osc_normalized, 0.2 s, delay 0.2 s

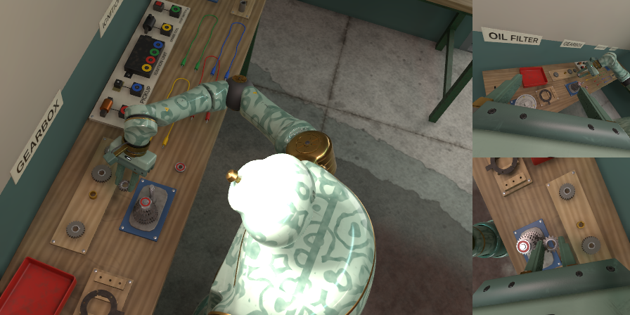R 469 -96 128, 3 37 -93, 100 -5 2, 28. L 295 354 372, 73 -49 -47, -44 -87 24, 110. Base. Camera 94 458 1378, 10 -52 -85, -91 -40 14

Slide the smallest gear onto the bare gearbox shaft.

[-0.106, -0.073, -0.020, 0.000, -0.001, 0.081, 0.99, 0.000, 0.000, 0.000, 0.000, 0.000, 0.000, -1.00, 0.000, 0.000, 0.000]
